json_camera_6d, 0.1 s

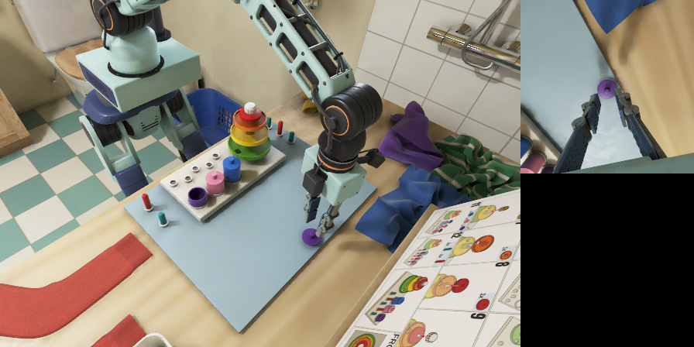R 119 99 669, -4 67 74, 53 64 -55, 28. Base. Camera 634, 4 -68 -74
{"arm": {"position": [0.119, 0.099, 0.669], "rotation": [0.848, -0.368, 0.381, 0.528, 0.645, -0.553], "gripper": 0.028}, "base": [0.000, 0.000, 0.000]}

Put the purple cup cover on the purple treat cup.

{"arm": {"position": [0.117, 0.115, 0.686], "rotation": [0.848, -0.368, 0.381, 0.528, 0.642, -0.555], "gripper": 0.028}, "base": [0.000, 0.000, 0.000]}
